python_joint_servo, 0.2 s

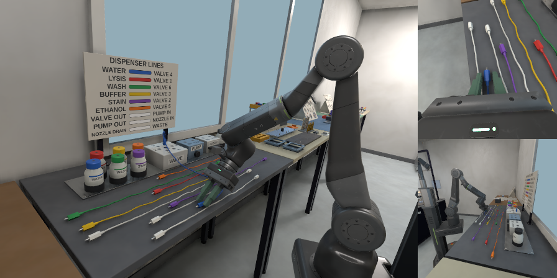R joints 17 25 101 57 53 73, 492 -11 18, 41 58 -71, 82 -58 0, 23. Torso joints 331. Base. Camera 369 615 410, 19 -94 -28, -97 -22 9
arm.servo_j([0.290, 0.435, 1.762, 0.987, 0.928, 1.277])
arm.gripper.move(0.023)
torso.move(0.331)
base.move(0.000, 0.000, 0.000)

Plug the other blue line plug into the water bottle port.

arm.servo_j([0.289, 0.437, 1.762, 0.989, 0.926, 1.275])
arm.gripper.move(0.000)
